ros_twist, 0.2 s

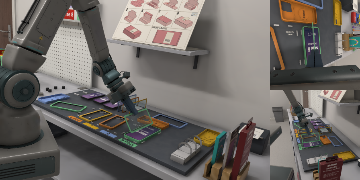R 500 39 865, 48 -43 -77, 33 -72 61, 0. Base. Camera 16 -801 1223, 48 84 -26, 88 -47 9

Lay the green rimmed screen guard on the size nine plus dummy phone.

twist: {linear: {x: 0.039, y: -0.080, z: -0.017}, angular: {x: -0.39, y: -0.21, z: 0.01}}
gripper: {position: 0.000}
cmd_vel: {linear: {x: 0.000, y: 0.000}, angular: {z: 0.00}}
